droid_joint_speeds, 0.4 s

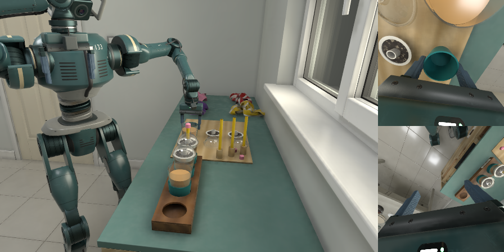R joints 123 38 -90 112 -58 99 -103, 350 -121 392, 0 0 -100, 0 100 0, 110. L joints 71 108 -106 125 -106 60 -27, 219 458 59, -1 0 -100, -74 -67 1, 74. Torso joints 411. Base. Camera 1137 -350 530, -71 61 -36, 65 76 1

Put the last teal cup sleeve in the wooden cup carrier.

[0.00, 0.00, 0.00, 0.00, 0.00, 0.00, 0.00, 0.00, 0.21, 0.18, 0.36, 0.20, 0.29, 0.50, -0.07, 0.47, 0.001, 0.000, 0.000, 0.000]
